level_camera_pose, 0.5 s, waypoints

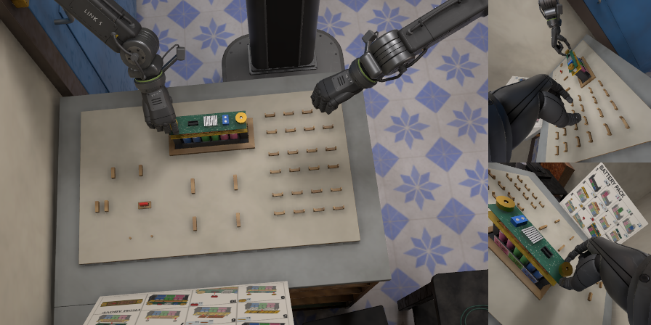R -233 1247 521, 0 100 -1, 26 -1 -97, 17, tips 9 19 105, 17 60 106, 5 38 59, -9 35 52, -18 34 48. L 111 1220 548, -12 98 -13, 96 15 23, 13, tips 12 -21 105, 13 -57 105, 6 -37 62, -8 -34 55, -18 -32 50. Base. Camera 1364, -5 95 32, 100 6 0
R442812380500600499526499403017t500500500i500500500m500500500r500500500l500500500 L528805387488598487596515523013t500500500i500500500m500500500r500500500l500500500 B500500500

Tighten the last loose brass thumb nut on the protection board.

R442812380500600499526499403000t499519499i504481496m500500499 Lr500500499
